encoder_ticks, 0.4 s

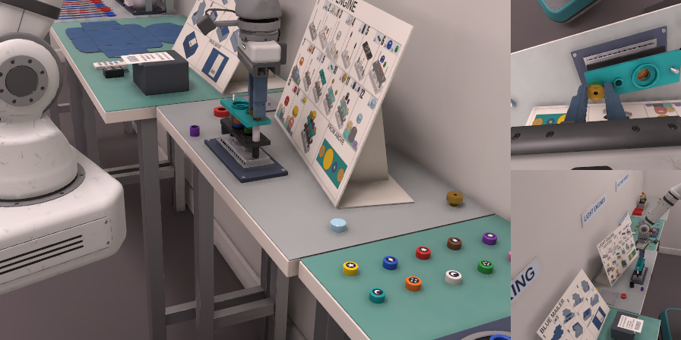R joints 4 16 128 0 36 20, 454 -31 119, 0 0 -100, 42 91 0, 22. Torso joints 471. Base. Camera -191 -827 481, 57 70 -42, 78 -62 2
2099,2225,3502,2046,2462,2279,22,471,0,0,2048

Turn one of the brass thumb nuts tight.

2098,2227,3502,2043,2462,2796,12,471,0,0,2048
